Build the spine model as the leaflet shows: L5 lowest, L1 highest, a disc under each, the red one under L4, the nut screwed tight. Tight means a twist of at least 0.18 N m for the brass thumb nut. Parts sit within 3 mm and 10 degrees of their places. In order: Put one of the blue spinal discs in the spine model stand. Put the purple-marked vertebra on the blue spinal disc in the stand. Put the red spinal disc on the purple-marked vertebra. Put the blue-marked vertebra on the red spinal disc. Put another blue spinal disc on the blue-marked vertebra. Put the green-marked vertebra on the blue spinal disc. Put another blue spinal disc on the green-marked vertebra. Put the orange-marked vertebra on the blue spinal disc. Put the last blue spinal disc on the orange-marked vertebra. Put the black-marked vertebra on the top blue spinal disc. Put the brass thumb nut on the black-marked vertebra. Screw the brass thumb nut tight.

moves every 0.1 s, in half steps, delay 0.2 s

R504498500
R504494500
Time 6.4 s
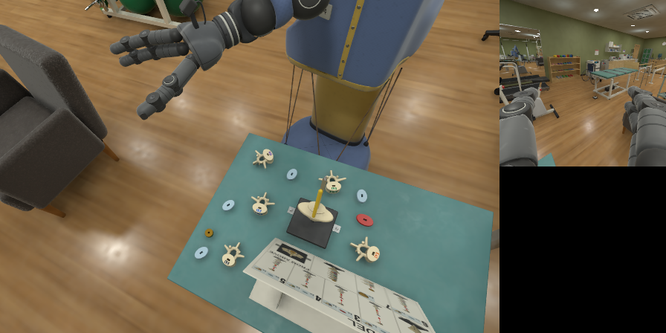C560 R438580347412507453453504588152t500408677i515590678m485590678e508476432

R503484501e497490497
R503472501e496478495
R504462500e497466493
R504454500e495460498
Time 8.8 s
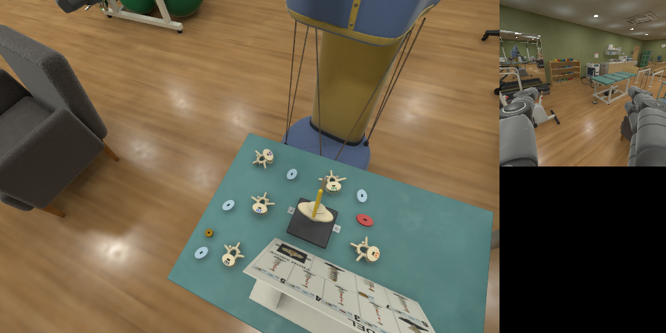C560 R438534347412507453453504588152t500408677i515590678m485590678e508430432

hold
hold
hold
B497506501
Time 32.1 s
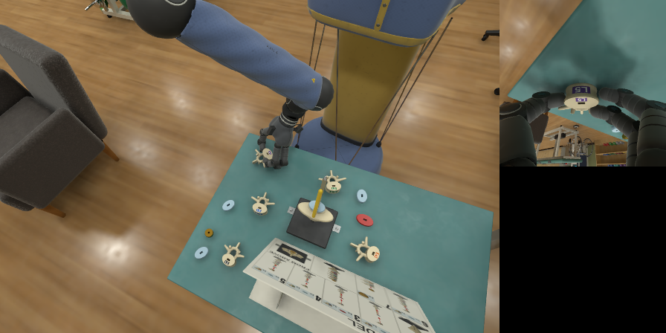C560 R491711379456587480534495406044t500462663i515535662m485523659e455560373

R503492501t500508496i500494497m500492497
R503480501e496480500
R503458501t500507497e497460499
R504444500t500508496i500494496m500490497
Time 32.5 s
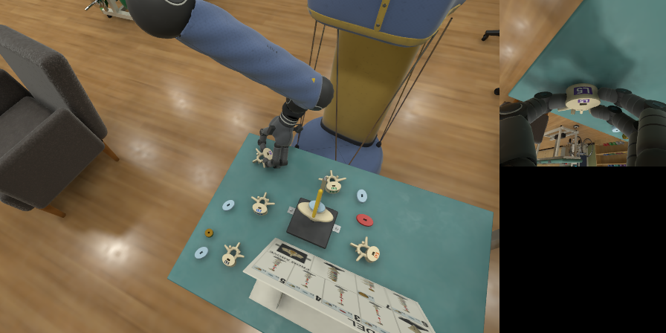C560 R491711379456587480534495406040t500466660i515532661m485524659e455560373

R504448500
R502460499
R502478499
R502492499
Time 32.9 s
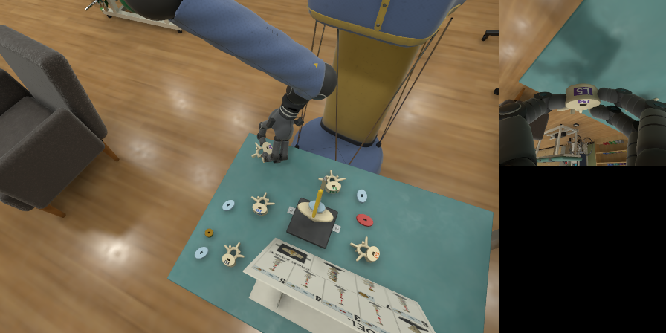C560 R491701379456587480534495406040t500465659i515532660m485523660e455551373

R503498501
hold
R503496501
R503484501t500508498m500490496
R505468496
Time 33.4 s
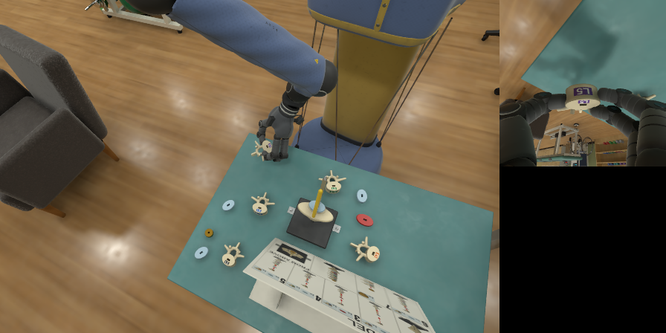C560 R491699379456587480534495406040t500465659i515532660m485523660e455549373

R513444486498494501500e498448505
R521422474498488501500e504422505
R530410459498482501500i500495498m500490495e506412508
R536408448498478501500e508414514
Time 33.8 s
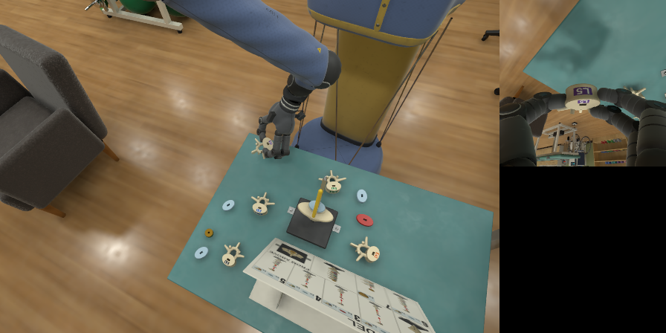C560 R492691377457587478537494407040t500465659i515532660m485523660e455543373

R537410445496476502500e502418519
R539410442496474500500e496420526
R539410442496474500500e489422531
R539412442496476500500t500508498m500489494e489426535
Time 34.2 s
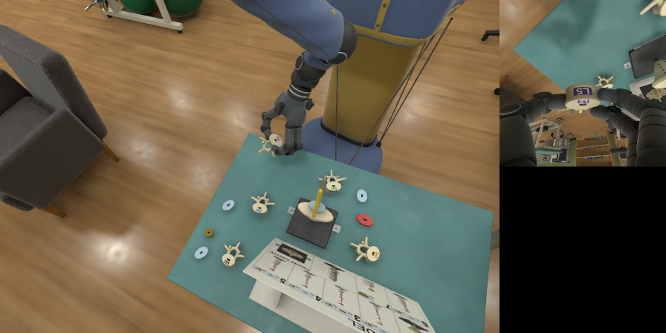C560 R500671366460586469551493415040t500465659i515532660m485523659e458524375

R540410442496476500500
R540410442496474500500
R540412440496474500500
R540414440496474500500e472448547
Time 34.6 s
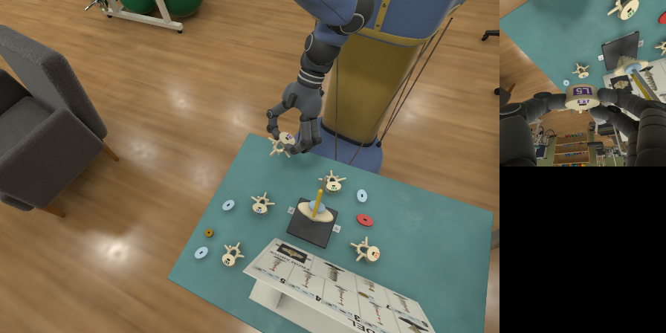C560 R508652353467585460566491426040t500465660i515532660m485523659e458507381

R543416436496474500500e473454544
R544420434497474497500e471464545
R546428430497472497500e471476538
R548438423495472498500e474492526
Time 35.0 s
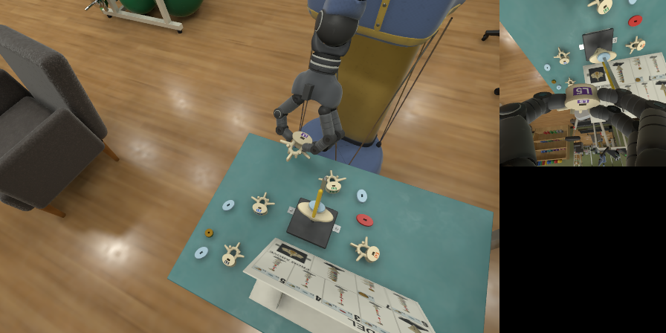C560 R517634340475584452579489440040t500465660i515531660m485523659e455495390

R544468420495476498500t500508498m500489493e479518507
R537500423497482497500e483536492
R518518445497488499500
R504520468
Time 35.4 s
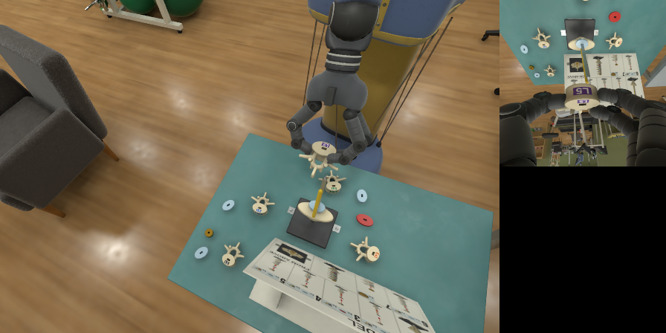C560 R526625323485583447589487456040t500465660i515531660m485523659e452491394

R500514489
hold
hold
hold
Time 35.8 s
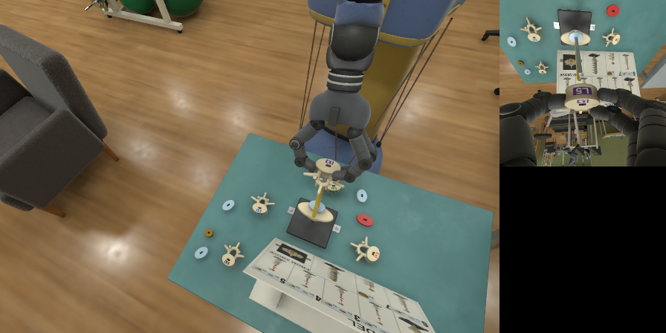C560 R527628317488583446590487459040t500465660i515531660m485523659e451497392

hold
hold
R502506499502500499500
R503516501504502500500
R504522500505502502500
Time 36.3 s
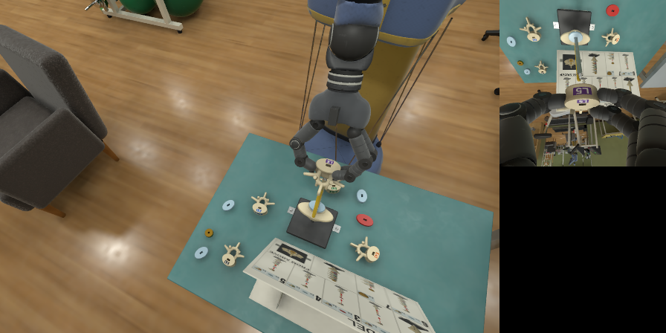C560 R527628317488583445590486459040t500465660i515531660m485523659e451497392

R506522500505502502500
R504518500
R503512501
R503510501
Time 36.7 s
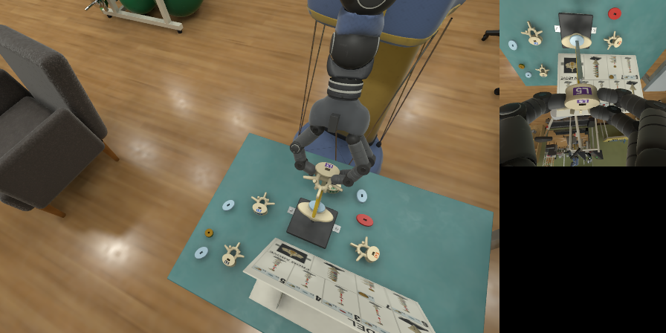C560 R527633317487585449590488458040t500465660i515531660m485523659e452500389

R503508501
hold
hold
hold
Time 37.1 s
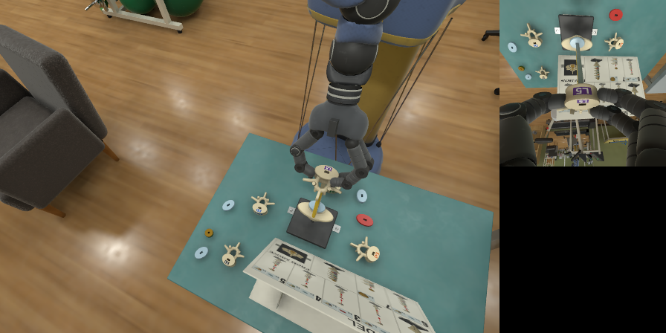C560 R527635317487585449590489458040t500465660i515531660m485523659e452502388

R502502499e501504497
R502508499e503502497
R502510499e500510496
R503512501e496518495
R503508501
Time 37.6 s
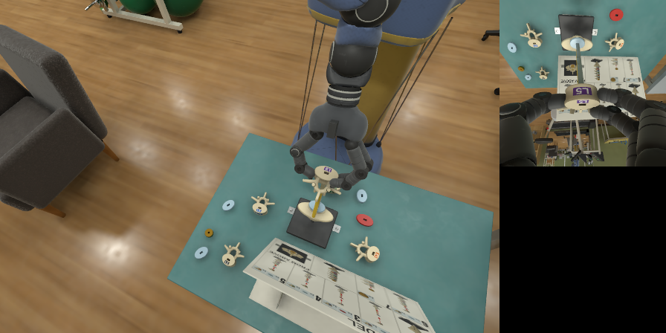C560 R527637317487585449590489457040t500465660i515531659m485522658e453502387

R503508501i500494498m500497500
hold
R504500500
hold
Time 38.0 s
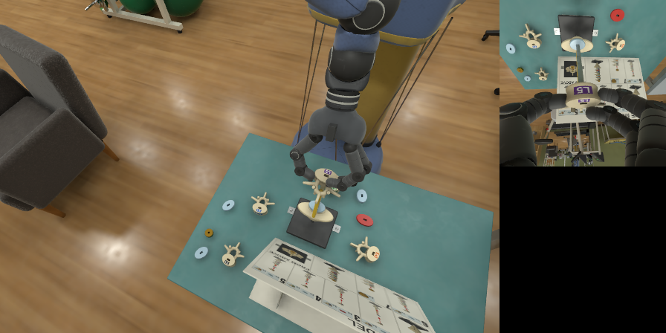C560 R527639317487585449590489457035t500466660i515532660m485515654e453504386

hold
R503508501
R503520501
R503536501i500492498m500499501
R503548501
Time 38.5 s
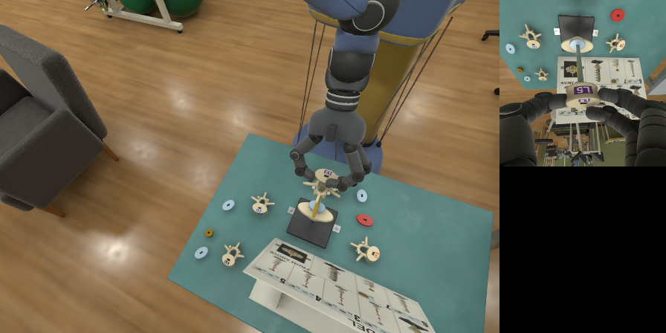C560 R527640317487585449590489458035t500466660i515533660m485515654e453505386

R503558501e502550480
R504560500e504550479
R504562500e501550482
R503562501e499556483
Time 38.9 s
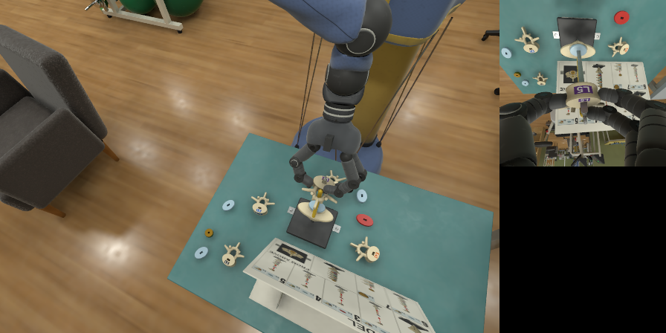C560 R527649317486585449590489458035t500466660i515532661m485515654e453512383

R503562501i500492496e499560483
R503560501e498556486
R503562501
R503560501
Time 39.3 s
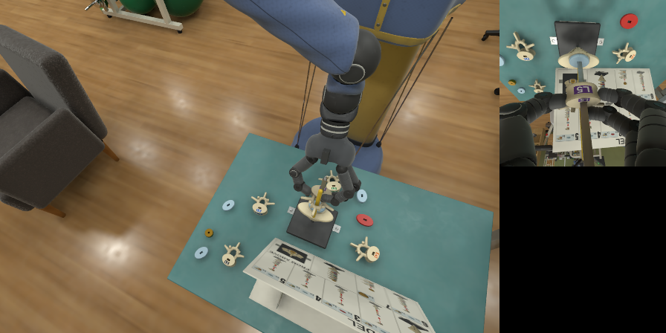C560 R527663317486585449590489457035t500466660i515532661m485515654e453523378

R503554501
R503546501m500500502e504542490
R503532501
R504518500
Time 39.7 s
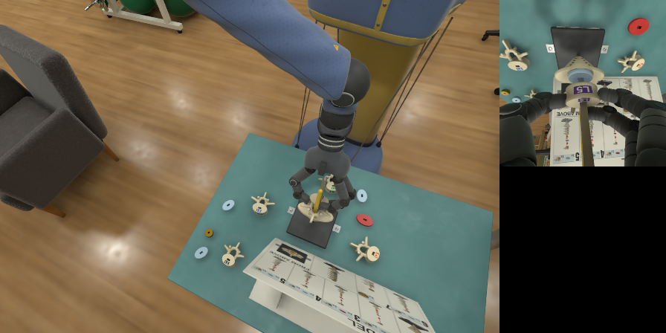C560 R527676317487585449590488457035t500466660i515532660m485515654e453534376

R503506501
R503504501501500502500
hold
Rm500501503
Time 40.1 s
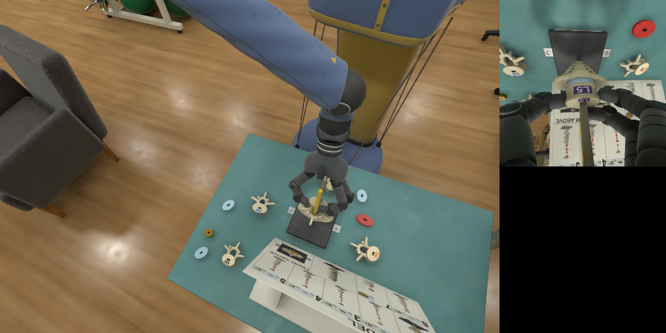C560 R527680317487585448590488457035t500466660i515532660m485515654e454537375

Rt500506498i500494497m500501502
Rt500502499i500498499m500500501
Rt500499501i500501500m500501500
Rt500498503i500502500m500502500
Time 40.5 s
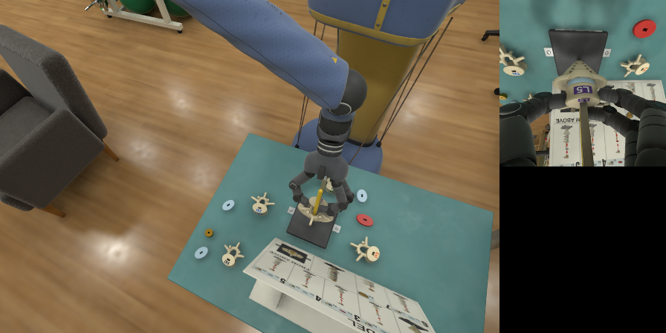C560 R527680317486584448590489457035t500466660i515532660m485515654e454538375

Rt500498505i500503502m500504501
Rt500495508i500504505m500505502
R503500503t500493509i500505507m500521511
R506492508t500496504i500503505m500527515
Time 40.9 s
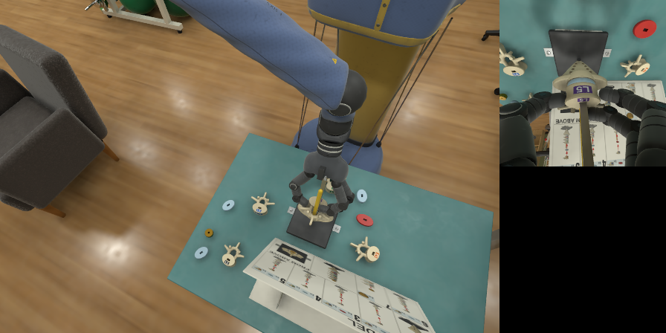C560 R527681317486585448590489457040t500463664i515535661m485516652e454538375

R511484515t500497499i500501502m500528514
R514472522t500502495m500511505
R518466532m500499501
R527466547m500495499e514472496
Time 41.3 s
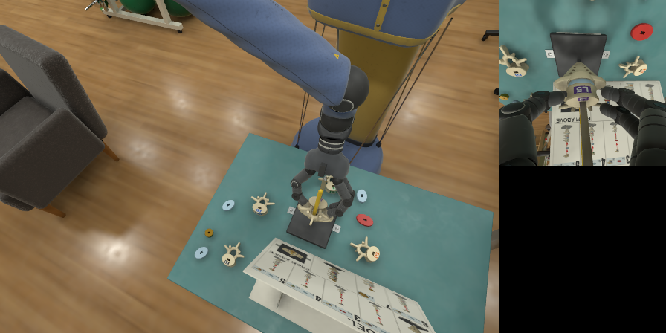C560 R528679319486585449590489457062t500457669i515539667m485543668e454537375

R538474560502502499500t500501498m500496499e531476485
R556492546512506497500t500500499
R570512516524510494500
R572530485531512491500
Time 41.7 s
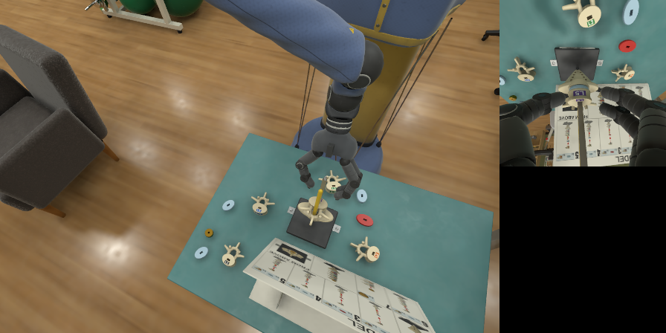C560 R534673330487585450589488457057t500460665i515539667m485540667e458531373

R569538464532514489500e535538474
R566540457533514486500
R566540455533514486500
R566546455533512486500
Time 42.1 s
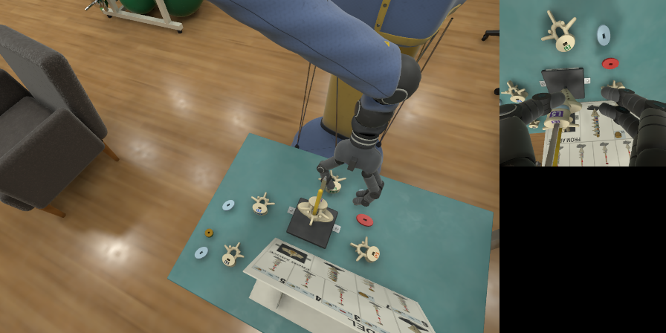C560 R549680326489595470584493447057t500460665i515539667m485539667e468536367

R562552456531510485500e540568477
R551560466523508488500
R536564476516506491500
R521552489508504494500
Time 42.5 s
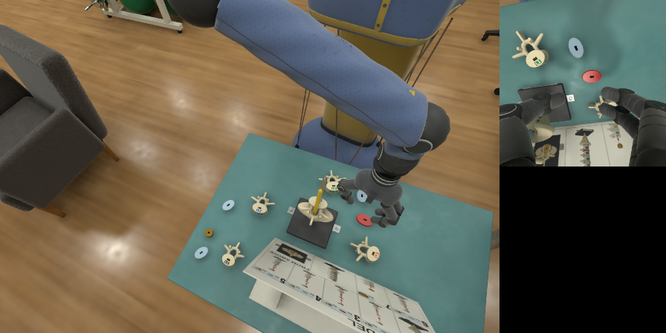C560 R562691317497600494579499438057t500460665i515539667m485539667e477549361

R507532497
R501514502
R501504502
hold
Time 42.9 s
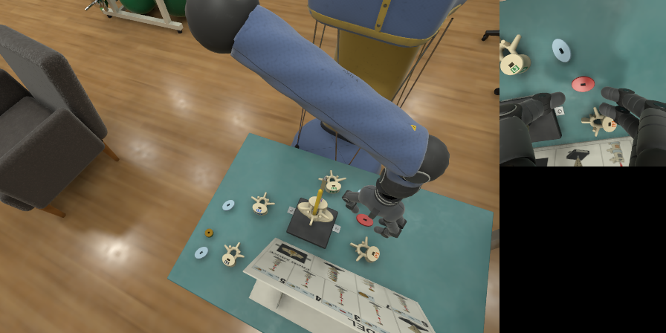C560 R566701315500600501577500437057t500460665i515539667m485539667e483560359

hold
R501506502t500502497i500497496m500497496
R502516504t500502500i500498500m500498500
R504530505t500506499i500496499m500495499
R503538503t500501498i500501500m500500499e504544500
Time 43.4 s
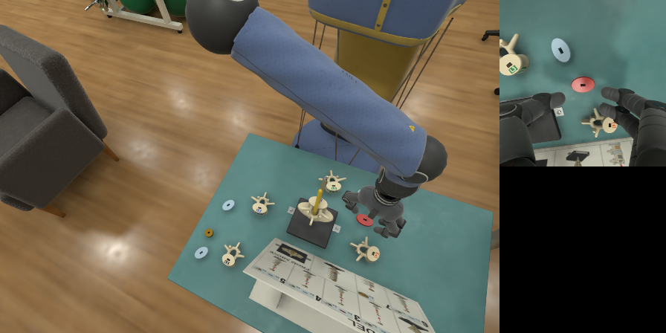C560 R566702315500600500577500437056t500460665i515538666m485538666e482561359

R502538504t500502499i500497498m500497498e496558506
R502534504500502500500t500505499i500495498m500495498e493556509
R501524502t500499500i500501500m500501500e500532504
R501516502t500500499i500500499m500500499
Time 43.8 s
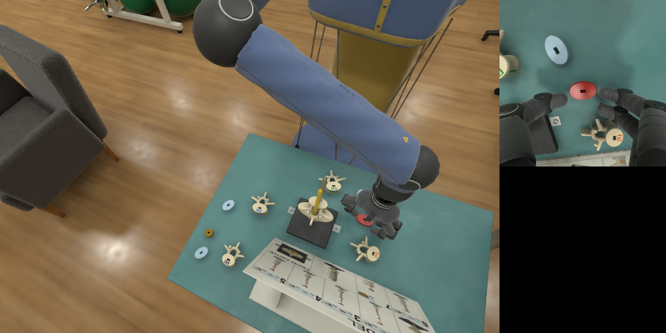C560 R566709316500600500577500437050t500464662i515536665m485536664e483569360

R501508502t500496499i500503498m500503499
R501504502t500497499m500503499
Rt500497500i500503500m500503500
Rt500498500m500503501
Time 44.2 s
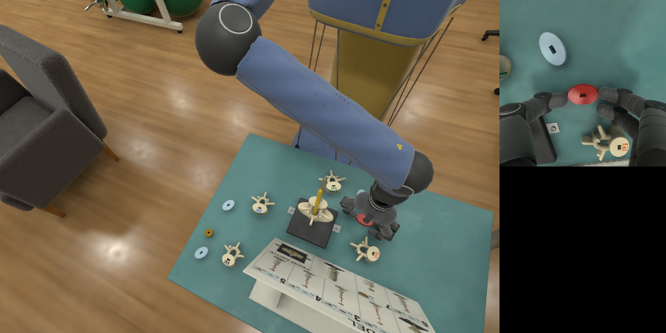C560 R566713316501600500577500436048t500464661i515535663m485534662e482574360

Rt500504498i500497498m500497498
R501502502t500505498i500495498m500496498
R501506502t500505498
Rt500498500i500501500m500495500
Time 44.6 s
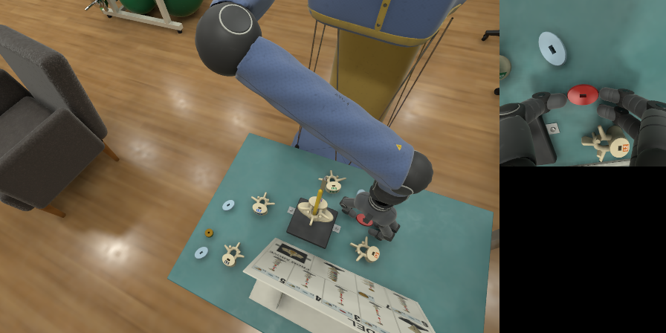C560 R566713316501600500577500436048t500464660i515535661m485534661e482574360

Rm500495500
Rt500499501i500499500m500501500
R501500502t500502500i500498500m500501500
R501492502t500505499i500496499m500500499
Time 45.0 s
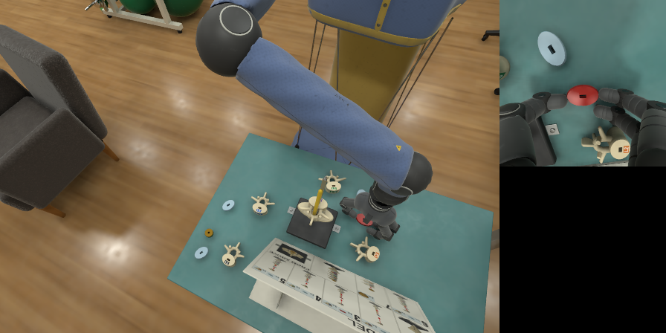C560 R566714316501600500577500436044t500464659i515534660m485528660e482574360

R503482501t500506499i500495499m500496499
R502460499i500495499
R503444501t500506497i500492498m500495499
R503446501
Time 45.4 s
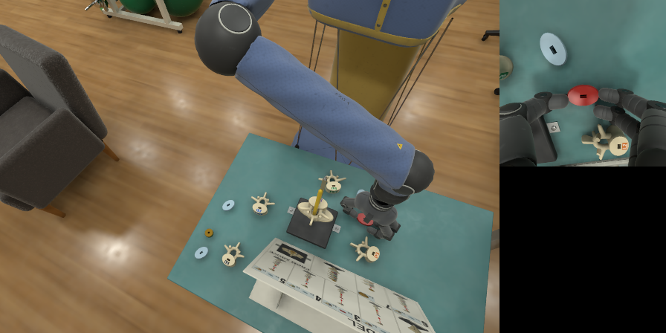C560 R566712316500600500577500436042t500467659i515534660m485528659e482573360

R501462502t500506498i500491498
R500478500
Ri500490498m500499500
Rt500506498
